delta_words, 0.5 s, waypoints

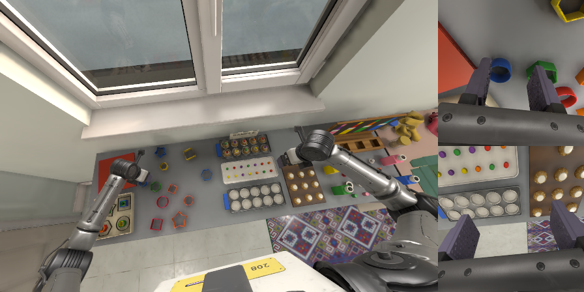R 301 603 169, 0 100 0, 98 0 20, 94. L -384 779 135, 0 100 0, 95 0 -32, 49. Head -12 69. Camera 839, 0 93 36, 100 0 0

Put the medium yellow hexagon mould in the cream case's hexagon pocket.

R right 0 tipaway 0 L right 77 down 15 away 64 cw 5 E499500
